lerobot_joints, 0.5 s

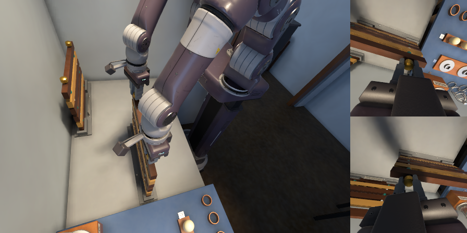R joints -37 43 6 95 0 36 -163, 413 80 1055, 1 0 -100, -36 93 0, 24. L joints 25 23 32 92 0 33 163, 415 351 1055, 0 0 -100, -14 99 0, 24. Torso joints 857. Base. Camera 495 554 1522, -33 -55 -76, -93 31 19
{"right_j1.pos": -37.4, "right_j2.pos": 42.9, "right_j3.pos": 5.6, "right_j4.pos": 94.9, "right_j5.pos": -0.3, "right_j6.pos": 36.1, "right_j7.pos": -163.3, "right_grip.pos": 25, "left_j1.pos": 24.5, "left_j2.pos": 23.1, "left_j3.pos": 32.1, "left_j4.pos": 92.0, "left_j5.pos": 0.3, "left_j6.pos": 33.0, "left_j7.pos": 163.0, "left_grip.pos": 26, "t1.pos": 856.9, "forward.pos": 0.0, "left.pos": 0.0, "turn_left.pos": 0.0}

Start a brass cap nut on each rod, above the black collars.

{"right_j1.pos": -37.3, "right_j2.pos": 43.4, "right_j3.pos": 6.4, "right_j4.pos": 93.7, "right_j5.pos": -0.1, "right_j6.pos": 36.3, "right_j7.pos": -123.6, "right_grip.pos": 1, "left_j1.pos": 24.5, "left_j2.pos": 24.1, "left_j3.pos": 32.2, "left_j4.pos": 91.3, "left_j5.pos": 0.0, "left_j6.pos": 32.7, "left_j7.pos": 123.4, "left_grip.pos": 1, "t1.pos": 856.5, "forward.pos": 0.0, "left.pos": 0.2, "turn_left.pos": 0.0}
